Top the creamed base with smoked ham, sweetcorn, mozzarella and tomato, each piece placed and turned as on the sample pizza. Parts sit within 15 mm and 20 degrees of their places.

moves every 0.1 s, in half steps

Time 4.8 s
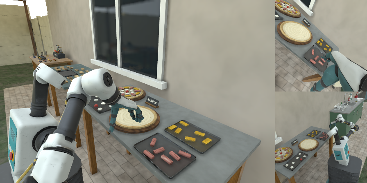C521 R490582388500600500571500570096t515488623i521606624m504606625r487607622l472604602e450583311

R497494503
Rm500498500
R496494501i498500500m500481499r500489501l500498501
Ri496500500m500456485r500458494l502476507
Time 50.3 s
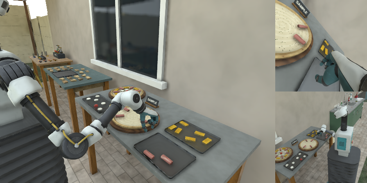C521 R518622440511599487578500563020t515523625i515571626m506544574r490540566l479539560e441600376

R547498396486500489500
R547504396486500489500
R548510398486500489500
R541516411488500489500
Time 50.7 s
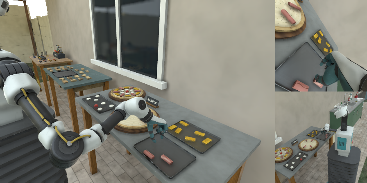C521 R530623416519595476578500563020t515523625i515571626m506544574r490540566l479539560e445586356

R534520426490500491500
R525520444494500492500
R520518457495500495500
R512512474
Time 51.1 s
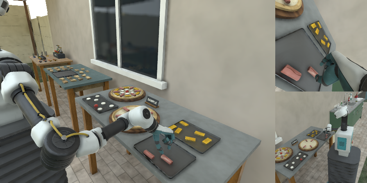C521 R536627403523593471578500563020t515523625i515571626m506544574r490540566l479539560e446577348

R506506485497500497500
hold
hold
hold
hold
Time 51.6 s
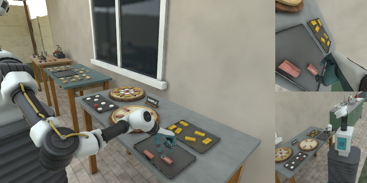C521 R537628401524592470578500563020t515523625i515571626m506544574r490540566l479539560e445577348

hold
hold
R497498503
hold
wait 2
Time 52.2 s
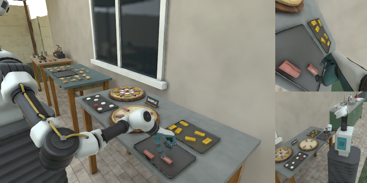C521 R537628401524592470578500563020t515523625i515571626m506544574r490540566l479539560e445578348

R500520500
R500540500t500506500i499495500
R498548501
R498532501500500500500t500506500i500494500
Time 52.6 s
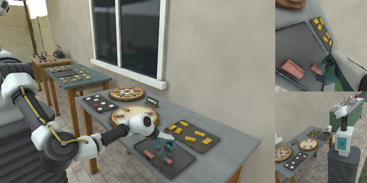C521 R537635401524592470578500563014t515527625i515568626m506544574r490540566l479539560e443584351

R498516501t500505500i500494500
Rt500505500i501494500
Rt500501500i500498500
Rt501505498i501495498m500500499r500500499l500500499
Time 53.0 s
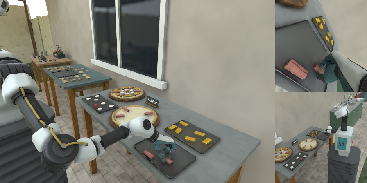C521 R537637402524592470578500563009t515530625i515564626m506544574r490540566l479539560e442587353

Rm500500497r500500498l500500497
Rt501507499i501494499r500500497
Rm500500497l501500497
R498484501t500506499m500500497r500501498
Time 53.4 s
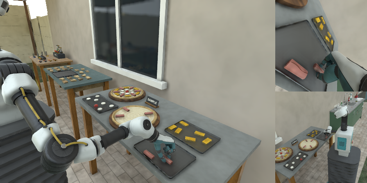C521 R537637401524592470578500563007t515531625i516563626m506544570r490540563l479539556e442587353

R497468503l500501498
R493444513500504500500
R482428527500510500500
R468434550500520500500
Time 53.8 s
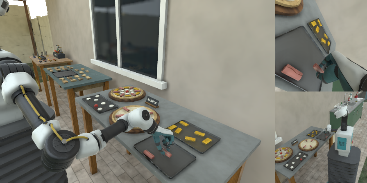C521 R535627404523592469580500560007t515532625i516562626m507544569r490541562l478540555e444582350

R456450568500526500500r500501499
R448472584500532500500
R444482590498534500500
R442492593500536500500
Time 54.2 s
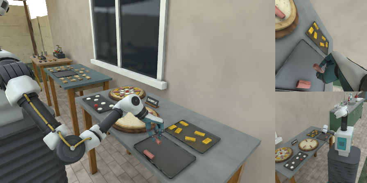C521 R526622418517592466590500544006t515532624i516562626m507544569r490542561l478540555e441599371

R442496591500538500500
R440500593500538502500
R437498594498538501500
R436498598498538500500
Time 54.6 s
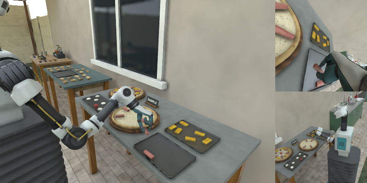C521 R513622439506593463599500516006t515532624i516562626m507544569r490542561l478540555e431610404

R436498600498540500500
R433496602500542500500
R432496599500542500500
R432498597498540500500t501504499
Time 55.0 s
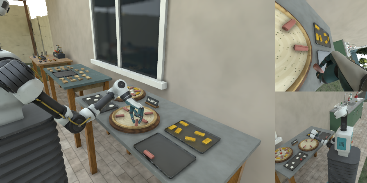C521 R501622457496593462600500491006t515532624i516562626m507544569r490542561l478540555e422606430

R435504596498538500500
R444516583500534500500
R456528566500528500500
R473538539500518500500
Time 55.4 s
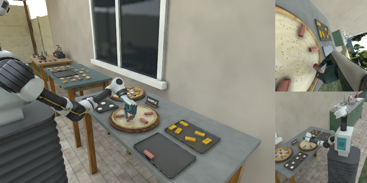C521 R489626475487592463594500466006t515532625i516562626m507544569r490542561l478540555e417599445

R486538517
R493530503502502500500
R496518499
hold
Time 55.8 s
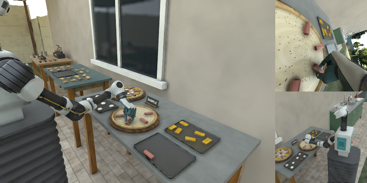C521 R488632476486592464593500464007t515532625i516562626m507544569r490542561l478540555e416598446

R498500500
hold
hold
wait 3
R497496497
